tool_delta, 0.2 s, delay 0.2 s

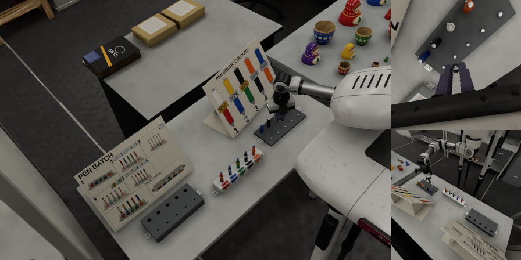R 219 1258 1068, 0 100 1, 99 0 16, 14. Base. Camera 1362, -10 77 63, 99 13 0

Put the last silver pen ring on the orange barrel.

R444429463500499482486 B500500500
